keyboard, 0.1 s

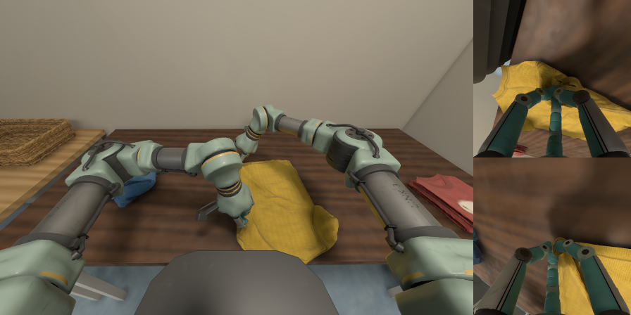R -6 464 527, -43 90 7, 79 41 -46, 3, tips 0 -6 148, 9 7 146, -8 7 148. L 15 441 238, 21 98 0, -86 18 48, 0, tips 0 3 145, -2 -8 145, -10 3 141. Base. Head 0 40. Camera 1299, 0 65 76, 100 0 0

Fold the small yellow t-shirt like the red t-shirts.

R> d1 w1 j1 z44 L> d8 f1 l1 z42
